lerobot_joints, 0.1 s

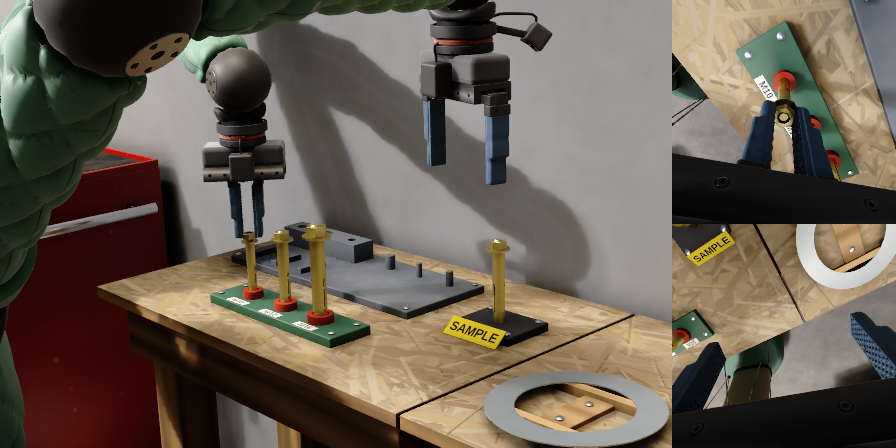R joints -13 127 27 111 127 -86 33, 620 -417 250, 0 0 -100, 0 -100 0, 110. L joints 132 27 -111 127 120 -70 150, 515 -15 103, 0 0 -100, 89 -45 0, 16. Torso joints 511. Camera -20 -1440 506, 41 87 -26, 90 -44 -5
{"right_j1.pos": -12.6, "right_j2.pos": 127.1, "right_j3.pos": 27.1, "right_j4.pos": 111.4, "right_j5.pos": 127.3, "right_j6.pos": -86.1, "right_j7.pos": 33.2, "right_grip.pos": 100, "left_j1.pos": 131.7, "left_j2.pos": 27.3, "left_j3.pos": -111.2, "left_j4.pos": 126.9, "left_j5.pos": 120.4, "left_j6.pos": -69.9, "left_j7.pos": 150.1, "left_grip.pos": 15, "t1.pos": 510.9}

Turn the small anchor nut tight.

{"right_j1.pos": -12.6, "right_j2.pos": 127.1, "right_j3.pos": 27.1, "right_j4.pos": 111.4, "right_j5.pos": 127.3, "right_j6.pos": -86.1, "right_j7.pos": 33.2, "right_grip.pos": 100, "left_j1.pos": 131.7, "left_j2.pos": 27.4, "left_j3.pos": -111.1, "left_j4.pos": 127.0, "left_j5.pos": 120.2, "left_j6.pos": -69.8, "left_j7.pos": 149.9, "left_grip.pos": 0, "t1.pos": 510.9}
